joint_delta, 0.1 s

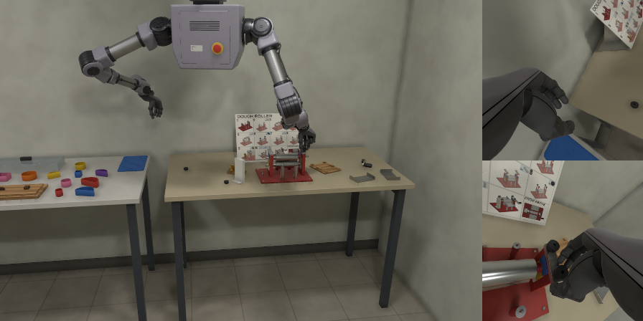R joints -30 23 99 -6 -38 45, 298 -434 164, -1 -1 -100, 91 -41 -1, 35, tips 15 22 125, 23 72 126, 5 72 125, -11 40 66, -27 38 59. L joints -46 62 126 25 -32 26, 318 385 311, 1 0 -100, -94 34 0, 31, tips 15 -24 124, 23 -70 125, 5 -70 125, -13 -70 121, -33 -71 109. Torso joints 762. Base. Camera -1744 -383 822, 93 13 -34, 14 -99 0

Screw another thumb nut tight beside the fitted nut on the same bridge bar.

R480590517791580146501t500499500i500500500m500500500r500500499l500500501 L501498500500498498501t500500500i500500500m500500500r500500500l500500500 B500500500
